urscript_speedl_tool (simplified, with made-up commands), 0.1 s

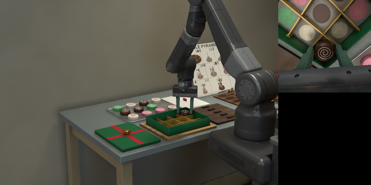R 208 639 1824, 0 100 0, -98 0 21, 49. Base. Camera 685, 0 29 96, 100 1 0

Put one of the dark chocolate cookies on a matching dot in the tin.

speedl(in_tool([-0.001, -0.001, 0.010, 0.00, 0.00, 0.00]), a=5)
rq_move(106)
set_base([0.000, 0.000, 0.00])
